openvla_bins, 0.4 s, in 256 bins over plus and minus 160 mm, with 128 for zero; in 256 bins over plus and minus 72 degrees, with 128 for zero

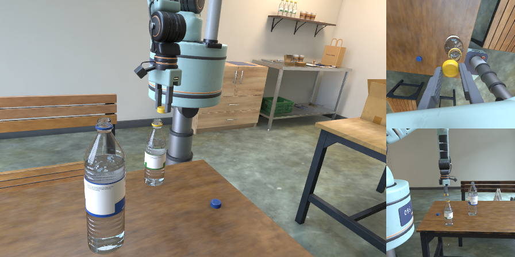R -88 -49 774, -9 93 35, -74 -30 60, 30. Camera 476, 10 -93 -35

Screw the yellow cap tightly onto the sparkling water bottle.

122 134 131 128 128 129 0
